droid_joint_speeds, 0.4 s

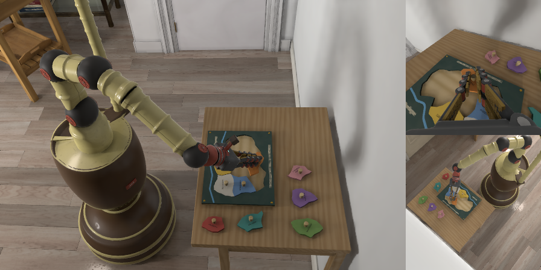R joints -6 -7 71 58 64 50 78, 680 260 89, 30 73 -62, 92 -38 0, 13. Torso joints 47. Camera 1145 -432 1239, -46 45 -77, 76 65 -8

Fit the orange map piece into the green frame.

[0.12, 0.53, -0.21, -0.38, -0.16, 0.42, -0.18, 1.00, 0.000]
